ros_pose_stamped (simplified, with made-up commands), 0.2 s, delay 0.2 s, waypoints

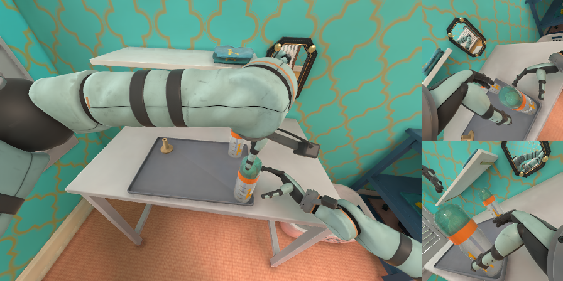R 463 -202 93, 20 97 -17, 98 -20 -1, 81, tips 13 -11 103, 18 89 104, 4 90 105. L 453 -140 235, 0 0 -100, -87 50 0, 72, tips 12 3 105, 18 -81 105, 3 -81 105. Camera 218 -11 488, 75 -8 -66, -9 -100 2
right_pose: {position: {x: 0.4629, y: -0.2016, z: 0.0926}, orientation: {x: -0.596, y: -0.479, z: -0.497, w: 0.411}}
right_gripper: {position: 0.0806}
right_thumb: {thumb_x: 0.0129, thumb_y: -0.0107, thumb_z: 0.1029}
right_index: {index_x: 0.0181, index_y: 0.0893, index_z: 0.1040}
right_middle: {middle_x: 0.0036, middle_y: 0.0897, middle_z: 0.1050}
left_pose: {position: {x: 0.4533, y: -0.1395, z: 0.2347}, orientation: {x: 0.501, y: -0.865, z: -0.001, w: 0.001}}
left_gripper: {position: 0.0716}
left_thumb: {thumb_x: 0.0122, thumb_y: 0.0032, thumb_z: 0.1045}
left_index: {index_x: 0.0183, index_y: -0.0811, index_z: 0.1053}
left_middle: {middle_x: 0.0033, middle_y: -0.0810, middle_z: 0.1053}

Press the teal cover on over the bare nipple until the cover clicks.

right_pose: {position: {x: 0.4630, y: -0.2005, z: 0.0927}, orientation: {x: -0.597, y: -0.479, z: -0.496, w: 0.411}}
right_thumb: {thumb_x: 0.0130, thumb_y: -0.0105, thumb_z: 0.1030}
right_index: {index_x: 0.0172, index_y: 0.0900, index_z: 0.1034}
right_middle: {middle_x: 0.0034, middle_y: 0.0900, middle_z: 0.1049}
left_pose: {position: {x: 0.4203, y: -0.1134, z: 0.2517}, orientation: {x: 0.497, y: -0.868, z: -0.002, w: 0.001}}
left_gripper: {position: 0.0724}
left_thumb: {thumb_x: 0.0130, thumb_y: 0.0036, thumb_z: 0.1046}
left_index: {index_x: 0.0183, index_y: -0.0816, index_z: 0.1053}
left_middle: {middle_x: 0.0027, middle_y: -0.0811, middle_z: 0.1052}
